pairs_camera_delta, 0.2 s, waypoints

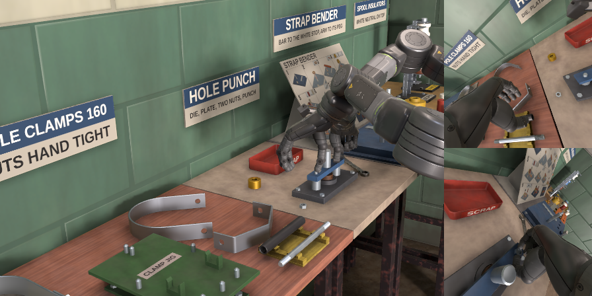R 323 36 1532, 4 94 33, 24 -33 91, 5, tips 18 32 107, 18 62 108, 6 43 74, -10 40 66, -22 39 60. L 189 39 1250, 4 94 33, 92 9 -37, 46, tips 15 -16 125, 21 -77 126, 4 -78 125, -13 -78 122, -27 -80 109. Base. Camera 606, -4 -94 -33

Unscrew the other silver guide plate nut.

R: position x=+0 y=+0 z=+0 rotation rx=-1.1 ry=-26.4 rz=-9.1 grip=-3 thumb thumb_x=+0 thumb_y=+2 thumb_z=-2 index index_x=+1 index_y=-6 index_z=-2 middle middle_x=+0 middle_y=+0 middle_z=-1 ring ring_x=+0 ring_y=+0 ring_z=-1 little little_x=+1 little_y=+0 little_z=-1 | L: position x=+1 y=-1 z=+0 rotation rx=+0.0 ry=+0.0 rz=+0.0 grip=+1 thumb thumb_x=+0 thumb_y=+1 thumb_z=+0 index index_x=+0 index_y=+0 index_z=+0 middle middle_x=+0 middle_y=+0 middle_z=+0 ring ring_x=+0 ring_y=+0 ring_z=+0 little little_x=+0 little_y=-1 little_z=+0 | base forward=+0 left=+0 turn_left=+0.0
